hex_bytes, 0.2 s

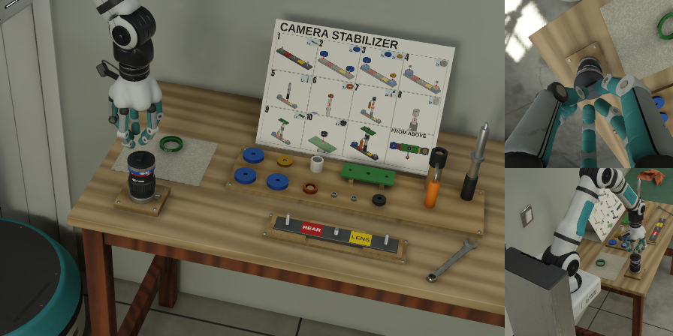R -184 1030 1421, 1 100 -1, 100 -1 -9, 14, tips 0 -14 147, 24 -8 146, 8 13 146, -9 12 146, -24 -8 146. Camera 2001, 3 61 79, 100 -5 0

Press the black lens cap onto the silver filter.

86F70968A800800800C5E8007A78028507E380283F8427FF7CF8447FF7B07EA801
